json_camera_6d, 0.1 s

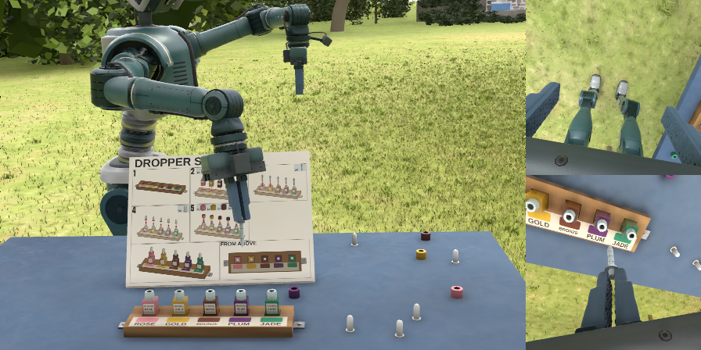R -40 74 1278, 16 99 2, 89 -16 42, 6. L 109 -258 2006, 4 97 25, -8 25 -96, 110. Base. Camera 612, -4 -97 -25
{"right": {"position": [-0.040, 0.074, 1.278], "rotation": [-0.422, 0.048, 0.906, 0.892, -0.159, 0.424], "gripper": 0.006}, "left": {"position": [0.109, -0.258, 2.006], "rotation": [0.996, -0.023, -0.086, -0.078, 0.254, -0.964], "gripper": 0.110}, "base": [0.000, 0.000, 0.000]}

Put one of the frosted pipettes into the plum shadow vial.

{"right": {"position": [-0.047, 0.126, 1.281], "rotation": [-0.399, 0.044, 0.916, 0.903, -0.154, 0.401], "gripper": 0.000}, "left": {"position": [0.110, -0.258, 2.006], "rotation": [0.996, -0.023, -0.086, -0.078, 0.255, -0.964], "gripper": 0.110}, "base": [0.000, 0.000, 0.000]}
